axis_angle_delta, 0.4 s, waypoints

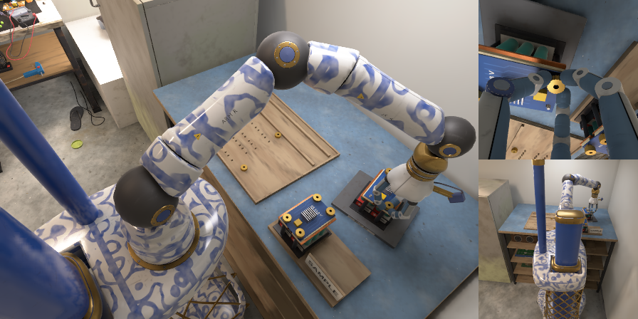R 534 -264 958, 0 1 -100, -99 11 0, 14, tips 0 -17 146, 13 4 146, -8 12 146. Base. Camera 16 -317 1597, 38 48 -79, 79 -61 2

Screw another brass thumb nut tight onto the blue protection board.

position: 0.1 0.2 0.0; rotation: 0.65 0.47 -0.60 0.2; gripper: 1.9; thumb: 0.0 -0.3 0.0; index: 0.2 0.0 0.0; middle: -0.2 0.1 0.0
base: 0.0 0.0 0.0
